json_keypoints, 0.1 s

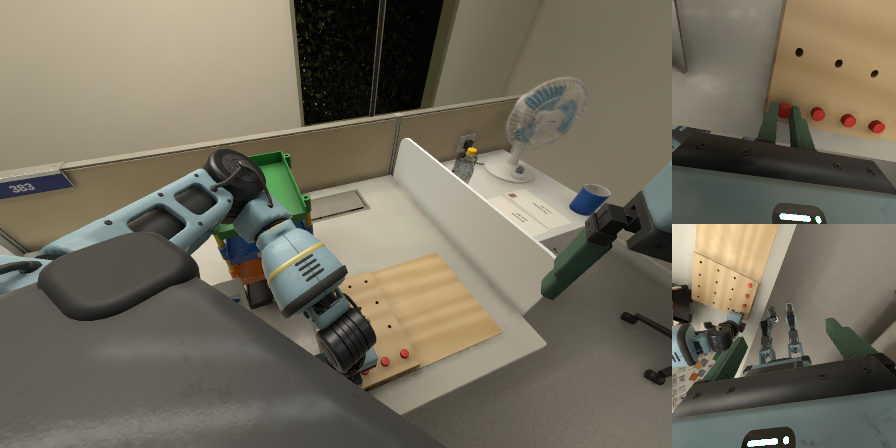R 347 -116 454, 0 0 -100, 0 -100 0, 110. L 280 119 47, 2 1 -100, 80 -60 1, 17. Base. Head 32 44. Camera 129 43 658, 61 38 -70, 53 -85 0
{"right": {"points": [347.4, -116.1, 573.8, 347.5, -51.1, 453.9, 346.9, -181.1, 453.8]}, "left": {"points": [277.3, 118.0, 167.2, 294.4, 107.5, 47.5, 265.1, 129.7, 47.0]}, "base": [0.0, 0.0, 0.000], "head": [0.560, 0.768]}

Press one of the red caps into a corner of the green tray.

{"right": {"points": [346.6, -115.9, 574.3, 346.8, -50.9, 454.3, 346.2, -180.9, 454.3]}, "left": {"points": [280.8, 129.7, 204.2, 291.2, 124.3, 84.3, 275.3, 136.4, 84.1]}}
